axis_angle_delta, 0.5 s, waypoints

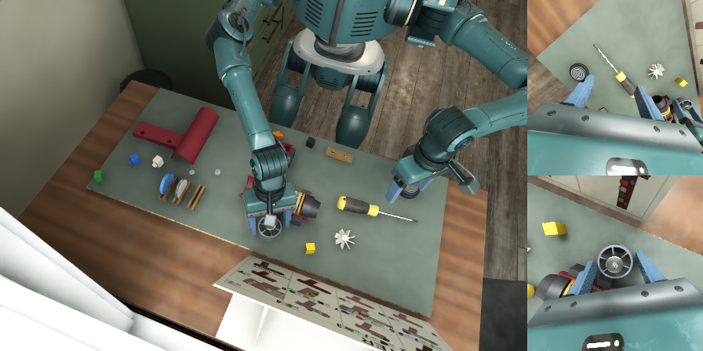R 619 9 34, 17 12 -98, 56 -83 0, 71. L 483 272 155, 1 0 -100, 71 -71 0, 72. Base. Camera 973 99 839, -51 -16 -85, -36 93 3

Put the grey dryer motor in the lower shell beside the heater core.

right position: 0.0 0.0 -0.6; rotation: 0.09 -0.97 0.22 0.1; gripper: 5.4
left position: 0.0 0.0 0.0
base: 0.0 0.0 0.0
